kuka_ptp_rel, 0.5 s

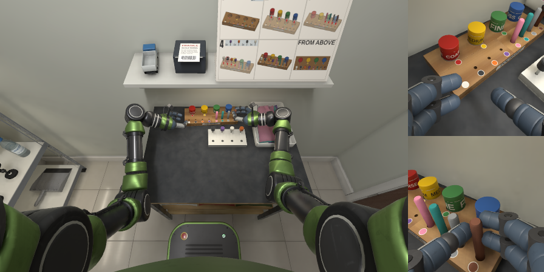R joints 15 23 68 72 -97 14, 704 -173 87, 71 59 -40, 64 -77 1, 7, tips 0 -12 146, 12 12 146, -12 12 146. L joints 7 14 94 64 -104 40, 629 109 116, 59 -53 -62, -67 -74 0, 29, tips 0 24 145, 12 -22 147, -12 -23 147. Torso joints 595. Base. Head 0 57. Camera 104 0 787, 54 0 -84, 0 -100 0

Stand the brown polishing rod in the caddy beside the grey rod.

R: PTP_REL {A1 -0.04, A2 0.20, A3 -1.87, A4 -0.19, A5 0.56, A6 -1.59}
R: GRIP(0.0)
L: GRIP(29.5)
